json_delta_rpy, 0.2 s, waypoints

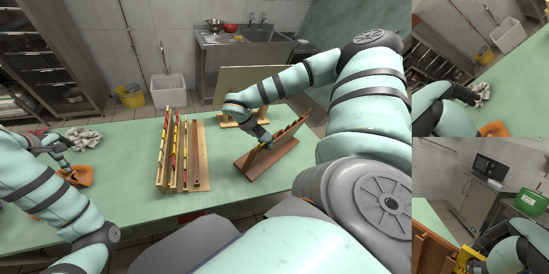R 272 -403 191, -4 -41 -91, -98 -16 12, 4, tips 12 31 104, 20 48 105, 5 47 105. L 484 199 238, 0 0 -100, -100 0 0, 81, tips 13 10 103, 18 -89 104, 3 -90 105. Base. Head -29 46. Camera 108 -40 605, 55 -33 -77, -48 -88 4

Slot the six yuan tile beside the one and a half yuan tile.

{"right": {"position": {"x": -0.6, "y": 0.0, "z": 2.9}, "grip": 0.07, "thumb": {"thumb_x": 0.0, "thumb_y": -1.0, "thumb_z": 0.0}, "index": {"index_x": 0.0, "index_y": 1.0, "index_z": 0.0}, "middle": {"middle_x": 0.0, "middle_y": 1.1, "middle_z": 0.0}}, "left": {"position": {"x": -0.2, "y": 0.0, "z": 0.2}}, "base": {"forward": 0.2, "left": 0.2, "turn_left": 0.0}}
